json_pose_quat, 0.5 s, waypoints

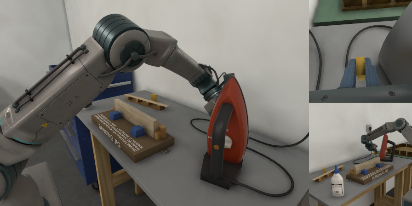R 677 -215 81, 1 -77 -64, -100 -2 0, 14. Base. Camera 159 -467 364, 56 76 -34, 80 -60 -2
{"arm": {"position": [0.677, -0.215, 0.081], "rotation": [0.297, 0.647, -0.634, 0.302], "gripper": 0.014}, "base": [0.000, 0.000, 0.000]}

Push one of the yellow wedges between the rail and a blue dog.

{"arm": {"position": [0.690, -0.014, 0.113], "rotation": [0.260, 0.719, -0.551, 0.335], "gripper": 0.000}}
